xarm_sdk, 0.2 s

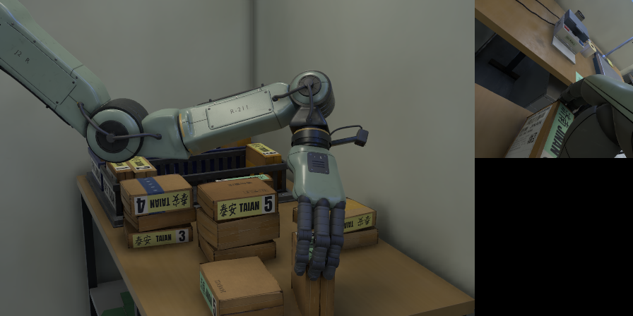R 538 -449 94, -16 6 -98, -39 -92 1, 115, tips 20 -14 146, 27 131 145, 5 129 149, -16 126 145. Base. Camera -23 -1221 521, 46 84 -27, 88 -48 -1
arm.set_servo_cartesian([538.2, -448.6, 94.5, 179.4, 10.0, -23.3])
arm.set_gripper_position(850)
arm.move_thumb(19.8, -13.6, 145.8)
arm.move_index(27.1, 130.9, 144.9)
arm.move_middle(5.1, 129.0, 148.7)
arm.move_ring(-16.3, 125.6, 145.5)
base.move(0.0, 0.0, 0.0)

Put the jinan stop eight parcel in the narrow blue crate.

arm.set_servo_cartesian([541.9, -446.3, 100.3, 179.4, 10.0, -22.3])
arm.set_gripper_position(806)
arm.move_thumb(18.9, -2.2, 147.9)
arm.move_index(27.0, 122.6, 147.6)
arm.move_middle(5.3, 118.4, 150.4)
arm.move_ring(-16.2, 125.8, 145.4)
base.move(-0.1, 0.0, 0.0)
